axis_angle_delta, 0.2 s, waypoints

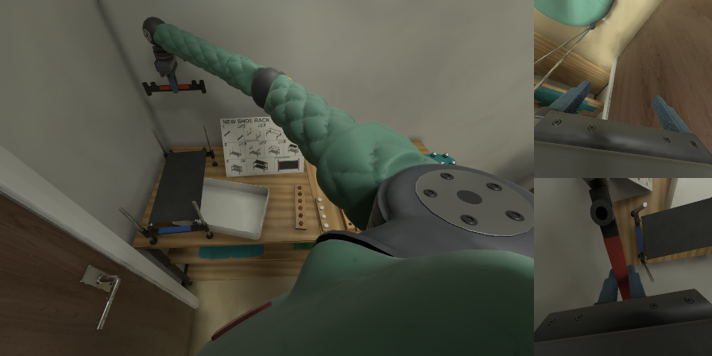R 1056 -278 1210, 1 1 -100, -85 53 0, 18. L 155 299 696, 49 -6 -87, 21 98 5, 110. Base. Head -38 50. Camera 120 -47 1653, 50 -40 -77, -62 -79 0

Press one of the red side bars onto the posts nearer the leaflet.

right position: -1.6 1.2 -2.0; rotation: -0.81 0.46 -0.36 0.3; gripper: 0.0
left position: 0.0 0.0 0.0
base: 0.0 0.0 0.0
head: 0.1 0.0
